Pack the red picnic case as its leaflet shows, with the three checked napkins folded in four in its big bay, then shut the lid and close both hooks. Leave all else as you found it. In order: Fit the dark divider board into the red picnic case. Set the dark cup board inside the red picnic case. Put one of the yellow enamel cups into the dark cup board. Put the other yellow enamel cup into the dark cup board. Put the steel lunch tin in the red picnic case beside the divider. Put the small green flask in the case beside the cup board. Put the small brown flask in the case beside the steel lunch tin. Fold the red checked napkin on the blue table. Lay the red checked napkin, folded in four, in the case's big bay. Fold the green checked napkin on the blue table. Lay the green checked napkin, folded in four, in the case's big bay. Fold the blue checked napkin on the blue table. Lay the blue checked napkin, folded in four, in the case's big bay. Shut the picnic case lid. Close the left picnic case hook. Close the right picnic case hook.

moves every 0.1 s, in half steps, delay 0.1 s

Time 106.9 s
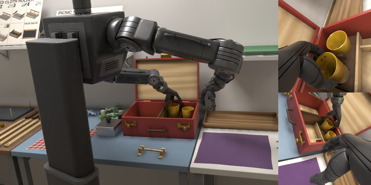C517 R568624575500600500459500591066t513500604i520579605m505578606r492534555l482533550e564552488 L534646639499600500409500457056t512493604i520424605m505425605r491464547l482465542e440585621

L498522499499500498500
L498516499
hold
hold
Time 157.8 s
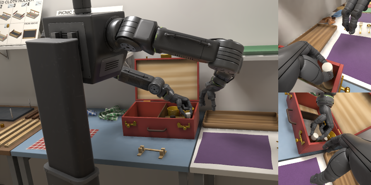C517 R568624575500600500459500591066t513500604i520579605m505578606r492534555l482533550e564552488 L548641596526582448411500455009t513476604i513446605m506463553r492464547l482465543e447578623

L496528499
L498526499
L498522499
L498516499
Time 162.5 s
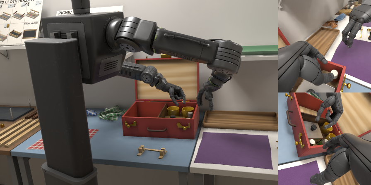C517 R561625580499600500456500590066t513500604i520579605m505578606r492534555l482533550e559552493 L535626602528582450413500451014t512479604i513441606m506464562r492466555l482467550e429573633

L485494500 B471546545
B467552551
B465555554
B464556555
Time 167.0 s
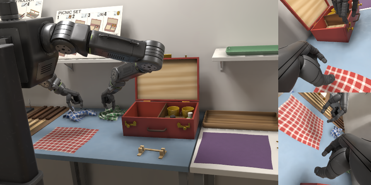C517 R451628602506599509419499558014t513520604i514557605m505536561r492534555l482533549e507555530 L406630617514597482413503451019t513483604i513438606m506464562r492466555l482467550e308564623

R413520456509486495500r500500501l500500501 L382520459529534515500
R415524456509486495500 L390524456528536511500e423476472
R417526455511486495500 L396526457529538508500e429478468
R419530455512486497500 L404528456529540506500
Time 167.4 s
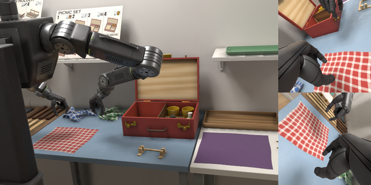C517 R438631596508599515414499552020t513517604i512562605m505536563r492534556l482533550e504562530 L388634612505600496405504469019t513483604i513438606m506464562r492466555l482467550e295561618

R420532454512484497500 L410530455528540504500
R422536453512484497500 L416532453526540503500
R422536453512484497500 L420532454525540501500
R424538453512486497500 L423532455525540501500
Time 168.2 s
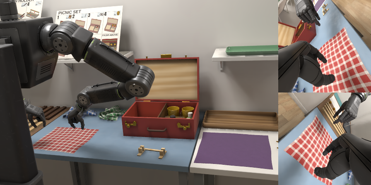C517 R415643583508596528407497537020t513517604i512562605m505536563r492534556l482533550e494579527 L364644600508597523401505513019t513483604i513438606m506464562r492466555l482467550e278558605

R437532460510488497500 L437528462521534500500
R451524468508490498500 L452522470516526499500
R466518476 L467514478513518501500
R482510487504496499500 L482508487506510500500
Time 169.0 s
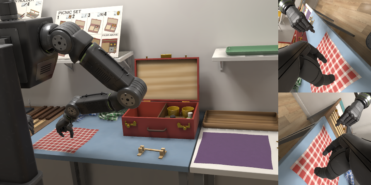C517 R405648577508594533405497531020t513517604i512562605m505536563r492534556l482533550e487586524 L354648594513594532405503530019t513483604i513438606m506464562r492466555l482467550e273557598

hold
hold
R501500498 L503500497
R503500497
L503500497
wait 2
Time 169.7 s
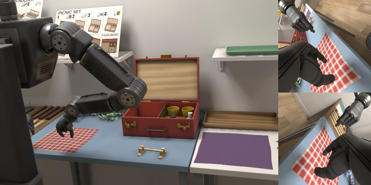C517 R405648577508594533405497531020t513517604i512562605m505536563r492534556l482533550e488586524 L354648594513594532405503530019t513483604i513438606m506464562r492466555l482467550e273557598

hold
R500504500 L501504498
R500518500e502516508 L501516498e503516503
R499536498e502534508 L502536499e503534503
R499554498e502550506 L499554498e503552503
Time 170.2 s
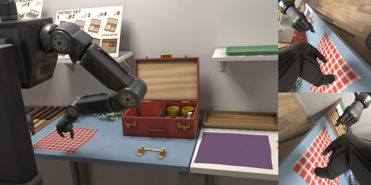C517 R405651577508594533405497531020t513517604i512562605m505536563r492534556l482533550e488588524 L355651594513594532405503530019t513483604i513438606m506464562r492466555l482467550e273559599

R501564498e501558502 L500562500e502562501
R501562498e500560500 L499562498e500562500
R499552498e502558499 L501552498e498554501
R499532498e502540499
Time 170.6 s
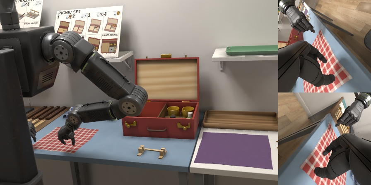C517 R405660577508594533405497531020t513517604i512562605m505536563r492534556l482533550e488597525 L355660594513594531405503530019t513483604i513438606m506464562r492466555l482467550e273569599

hold
L499504498
hold
hold
hold
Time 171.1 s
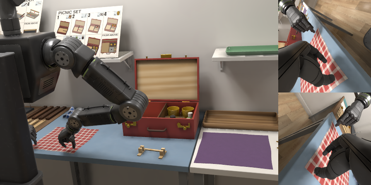C517 R405662577508594533405497531020t513517604i512562605m505536563r492534556l482533550e488599525 L355662594513594532405503530019t513483604i513438606m506464562r492466555l482467550e273571599

R499502498 L499502498
R499504498500502500500 L499504498500498500500
R498506499500506500500 L499506498499494498500
R498510499500508500500 L498508499499490498500
R496512499500512500500 L498512499501488496500
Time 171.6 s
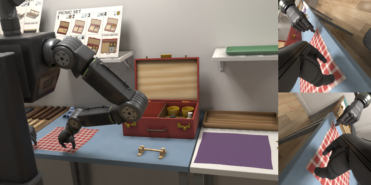C517 R405663577508594533406497533020t513517604i512562605m505536563r492534556l482533550e487600524 L354663594513594531404504528019t513483604i513438606m506464562r492466555l482467550e273572598

R496516501500514500500 L496516501501486496500
R496518501500514500500 L496518501501486498500
R496518499500512500500 L496518499499488498500
R496516499500510500500 L498516499499490498500
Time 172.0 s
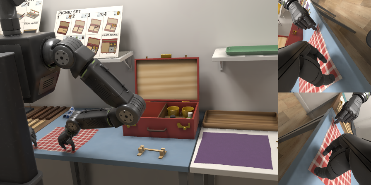C517 R404665577511594532408497539020t513517604i512562605m505536563r492534556l482533550e484603522 L354665595512594532402505521019t513483604i513438606m506464562r492466555l482467550e272574595

R498514499 L498514499
R499512498 L499512498
R500508500
hold
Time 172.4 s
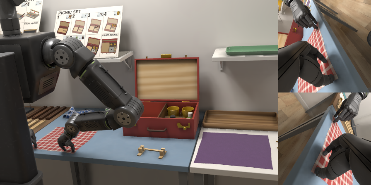C517 R404667577512594532409497542020t511517604i512562605m505536563r492534556l482533550e483604521 L353667594512594533402506519019t511482604i513438606m506464562r492466555l482467550e272576594

Lt503501501
Rt503500501
hold
Lt505502501
Rt504500501
hold
Lt506502501
Rt505500500
R501506502499500496500 L503506503501500502500t507502501
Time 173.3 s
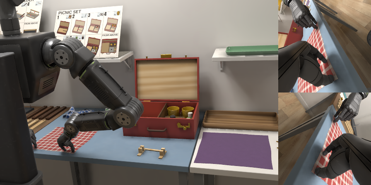C517 R404667577512594532409498542020t511517605i512562605m505536563r492534556l482533550e483604521 L353667594511594533402505519019t510482605i513438606m506464562r492466555l482467550e272576594

R501506502496500493500 L503506503502500506500t507503500
Rt505500500
Lt507503500
R502504499t505501500
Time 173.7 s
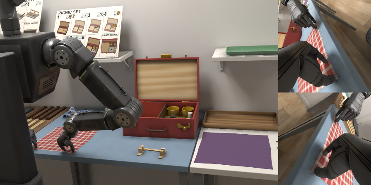C517 R404667577515594530409501542020t513516604i512562605m505536563r492534556l482533550e482605522 L354667595509594534402502519020t512483604i513438606m506464562r492466555l482467550e273576595

hold
R501504498499500498500
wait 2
Ri501499501 Lt507502501
Rt501503500i501498500 Lt504499501i500503500
R498504501t499505500i500495500 L502504499498500501500t501496501i500506500
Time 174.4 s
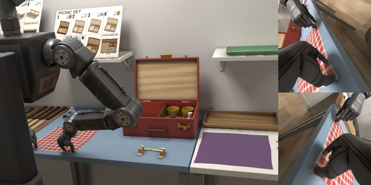C517 R404667577516594530409501542019t515517604i512562605m505536563r492534556l482533550e482605522 L354667595508594534402502519020t512484604i513439606m506464562r492466555l482467550e273576595

R496506501i500494500 L504504499
R495504504t499504500 L508504500t501495500i500506500
R495504504t500504500i501494500 L510504499t501493500i500506500
R495504504t500504500i501494500 L513504501i501506500
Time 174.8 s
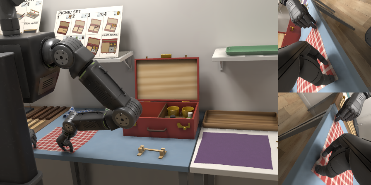C517 R403667578515594530409501542011t513523604i512557606m505536562r492534556l482533550e481605522 L355667594508594533402502518013t510480605i513447606m506464562r492466555l482467550e274576596

R495506504t500504500i501494500 L510504499t502492500i501506500
R495506504t500504500i501494500 L510504499t502492500i501506500
R494506502t500504500i501494500 L510504499t502492499i500506500
R494506502t500504500i501494500 L510504499t502492499i501506499
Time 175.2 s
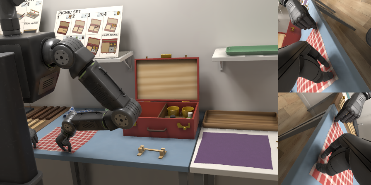C517 R402666579515594531409501542004t513527604i513552606m505536563r492534556l482533550e480606523 L356667594508594533402502519003t511474605i513453606m506464562r492466555l482467550e274577596

R494506502t499504500i501494500 L508504500t502493500i501506499
Rt499504500i501493500 L506504498t501495500i501505499
Rt499504500i501493499 Lt501494500
Rt500505500i501493498 Lt501493500i500504499
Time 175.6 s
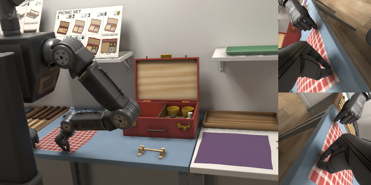C517 R401666579516594531409501542000t512532605i513546606m505536563r492534556l482533550e479607523 L357667594508594533402502518000t511469605i514459605m506464562r492466555l482467550e275578597

Rt500505500i501493498 Lt502492499
Rt500505500 Lt502491499i500501500
Rt500506500 Lt503488496i501509497l500500499
Rt500506499i500497499 Lt504480492i503517492m500500498r500500497l500500498
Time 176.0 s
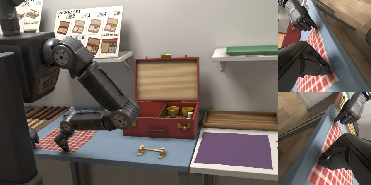C517 R401667579516594530409501542000t512535605i514544606m505536563r492534556l482533550e479607523 L357667594508594533402502518000t510465606i514459605m506463562r492466555l482467550e275578597

Rt501511496i502489496m500500499r500500499l500500499 Lt506473489i505523488m500500497l501500498
Rt503520492i504480491m500500497r500500497l500500498 Lt506474489l501500498
Rt503524490i505475488l501500498 Lm500500497r500500498l501500498
Rm500500497l501500498 Lt508480492m500500497r500500498l500500498
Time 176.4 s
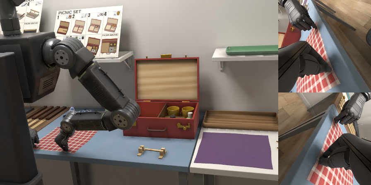C517 R401667579516594530409501542000t511538605i514544606m505537560r492534553l482533549e479607523 L357667594508594533402502519000t507457603i516468601m506462559r492466552l483467547e275578597

Rt504523490m500500497r500500498l501500498 Lt508482492i503513492r500500498l500500498
Rr500500498 Lm500500498r500500498l500500498
Rt507524490i504478488m500500497r500500498l500500498 Lm500500498r500500498
Rr500500498l500500498 Lr500500498l500499498
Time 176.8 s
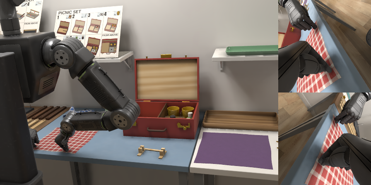C517 R401667579516594530409502542000t507540604i515537604m505537558r492534551l483533547e479607523 L357667594508594533402502519000t507456602i516468601m505461558r492466550l482467545e275578597

Ri504481489r500500498 Lm500500498r500499498
Rm500500498r500500498l500500498 Lm500500498
Rt508520491i503485491r500501498l500501498 Lt506508502i499489504m500501499r499499500l500499501
Rm500500498 Lm500503501r499500503l500500503
Rm500500498r500501499 Lt506501500i500498501m500504502r500501505l500501504
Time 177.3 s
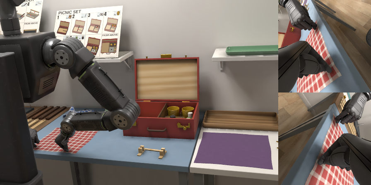C517 R401667579516594530409502542000t507543603i516533602m505539557r492534549l482534544e479607523 L357667594508594533402502519000t507458602i516466602m505460557r492465548l482466544e275578597

Rr500501499l500501499 Lt506491498i501505498m500502501r500501503l500501502
Lt507484494i502512493m500501499r500499500l501500500
Rt508518492r499501499 Lt508481493i503515491m500500497r500500498l501499498
Lr500500498
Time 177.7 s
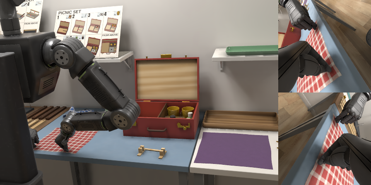C517 R401667579516594530409502542000t507544603i516533602m505540557r492535547l482535543e479607523 L357667594508594533402502519000t507457602i516469601m505462558r492465551l482466546e275578597

Rr500501499 Li502511493m500500498r500500498l500500498
Lm500500498r500499498l500500498
Rr500501500 Lt506506501i498487505l500500499
Lt506507501m500502500r500500502l500500502
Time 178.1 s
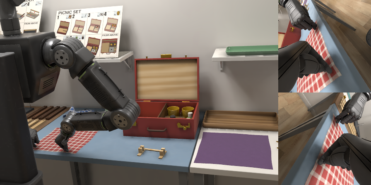C517 R401667579516594530409502542000t507544603i516533602m505540557r492536547l482535543e479607523 L357667594508594533402502519000t506457603i516468601m505460557r492465549l482466544e275578597

Lt505507501i499489504m500503502r500501504l500501504
Lt506496499i501501500m500502502l500501503
Lt506488496i502508496m500501500r500500501l500500501
Lt507481493i503514491m500500497r500500498l501499498
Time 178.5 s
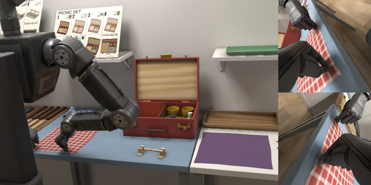C517 R401667579516594530409502542000t507544603i516533602m505540557r492536547l482535543e479607523 L357667594508594533402502519000t507457602i516467602m505463559r492466552l482467547e275578597

Li503514491
Li503511493r500500498
Lt508483493i502510494m500500498r500500498l500500498
Lr500500498
Lt506499498i500496502m500500498r500499498l500500498
Lt506508501i499488505r500499500l500499500
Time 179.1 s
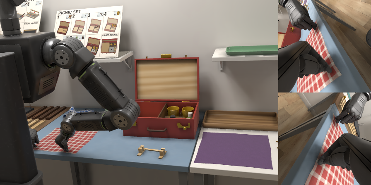C517 R401667579516594530409502542000t507544603i516533602m505540557r492536547l482535543e479607523 L357667594508594533402502519000t507456602i516469601m505461558r492466549l482466544e275578597

Lt506502500i500496502m500503500r500500503l500500503
Lt506492498i501505497m500502501
Lt507484495i503512493m500501500r500500501l500501501
Lt507482493i503514491m500500498r500499498l500500498
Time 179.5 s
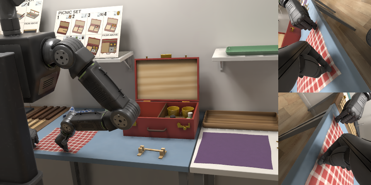C517 R401667579516594530409502542000t507544603i516533602m505540557r492536547l482535543e479607523 L357667594508594533402502519000t507457602i516468601m505463557r492465551l482466546e275578597

Lt508482493i503512493
Li502511493m500500498r499500498
Lt505505502i498488505r499499498l500499499
Lt506508501i499487505m500502500r500501502l501500502
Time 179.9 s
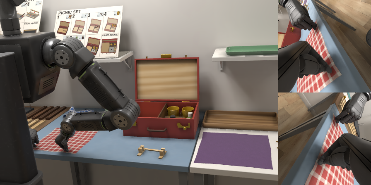C517 R401667579516594530409502542000t507544603i516533602m505540557r492536547l482535543e479607523 L357667594508594533402502519000t506457603i516469601m505461556r492465548l482466544e275578597

Lt506501500i500497502m500502502r500501504l501501503
Lt507490497i502506497
Lt507483494i503513493m500501500r500499500l501500500
Lt508481493i503514492m500500498r500500498l500500498
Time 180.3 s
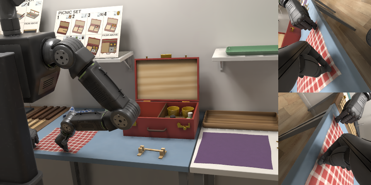C517 R401667579516594530409502542000t507544603i516533602m505540557r492536547l482535543e479607523 L357667594508594533402502519000t507458602i516467601m505463558r491466552l482467547e275578597

Lt508482493r500500498
Lm500500498r500500498l500500498
Lm500500498r500499498
Lt506506501i498488505m500502499r500499500l500499501
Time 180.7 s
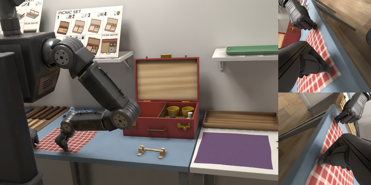C517 R401667579516594530409502542000t507544603i516533601m505540557r492536547l482535543e479607523 L357667594508594533402502519000t506457603i516469601m505461557r492465549l482466544e275578597

Lt506507501i499487505m500503502r500501503l500500503
Lt506500500i500498501m500503503r500501504l500501504
Lt507489497i502506497m500501501r500501502l500501502
Lt507482493i503513492m500500498r500500499l500500499
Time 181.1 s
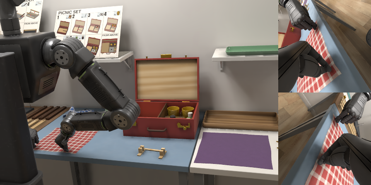C517 R401667579516594530409502542000t507544603i516533601m505540557r492536547l482535543e479607523 L357667594508594533402502519000t507458602i516467602m505464559r492466552l482467548e275578597

Lt508481492i503514491r500500498l501499498
Lt508481493m500500498r500500498
Li502510494m500500498r500500498l501499498
Lm500500498r500500498
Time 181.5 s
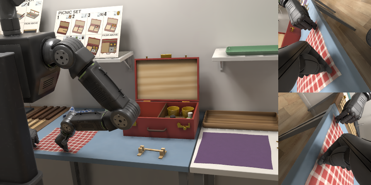C517 R401667579516594530409502542000t507544603i516533601m505540557r492536547l482535543e479607523 L357667594508594533402502519000t506458603i516470600m505460558r492466550l482466545e275578597

Lt506506501i498487506m500502499r500499500l500500499
Lm500503501r500500503l500501502
Lt506499499i500498501m500503502r500500504l500501503
Lt507490496i502506497m500501501r500500502
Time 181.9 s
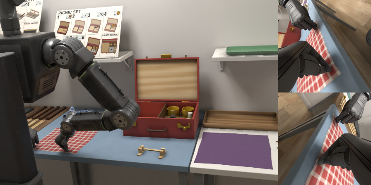C517 R401667579516594530409502542000t507544603i516533601m505540557r492536547l482535543e479607523 L357667594508594533402502519000t507459602i516466602m505463558r492466551l482467546e275578597

Lt508482494i503513493m501500498r500500499l500499500
Lt508480493i503514492r500500498l500500498
Lr500500498l500500498
Lm500500498r500500498l500499498
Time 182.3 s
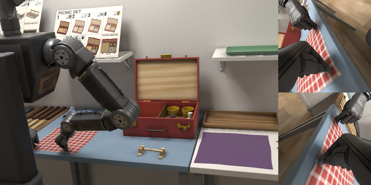C517 R401667579516594530409502542000t507544603i516532601m505540557r492536547l482535543e479607523 L357667594508594533402502519000t506458603i516470600m505461558r492465550l482467545e275578597

Lt506505501i498487505r499499498
Lt506506500i499487505m500503500r500500501l501500502
Lt506500499i500497501m500503502r500501504l501501503
Lt507490497i502506497m500502501r500501503
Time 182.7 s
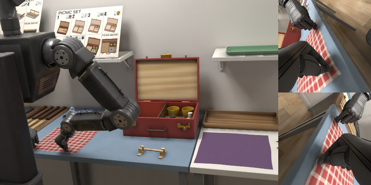C517 R401667579516594530409502542000t507544603i516532601m505540557r492536547l482535543e479607523 L357667594508594533402502519000t507459602i516466602m505463558r492466551l482466546e275578597

Lt507483494i503513493m500500499r500499500l500500499
Lt508480493i503514492m500500497r500500498
Lr500500498
Lm500500498r500500498l500500498
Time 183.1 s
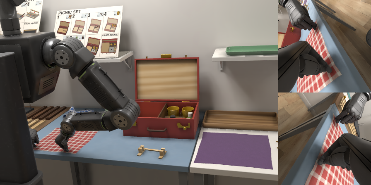C517 R401667579516594530409502542000t507544603i516532601m505540557r492536547l482535543e479607523 L357667594508594533402502519000t506458603i516469601m505461558r492466550l482466545e275578597

Lt506505501i499488505l500499499
Lt506507501m500502500r500500501l500500501
Lt506500499i500498501m500503501r500500503l500501503
Lt507489497i502506497
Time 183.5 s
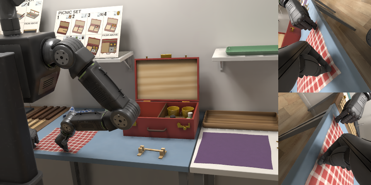C517 R401667579516594530409502542000t507544603i516532601m505540557r492536547l482535543e479607523 L357667594508594533402502519000t507460602i516465603m505463558r492466551l482466546e275578597

Lt508482493i503513492m500500499r500499500l501500500
Lt508480492i503514491m500500497r500500498l501499498
hold
Lt508482493i502510494m500500498r499500498l500500498
Lm500500498r499500498l500500498
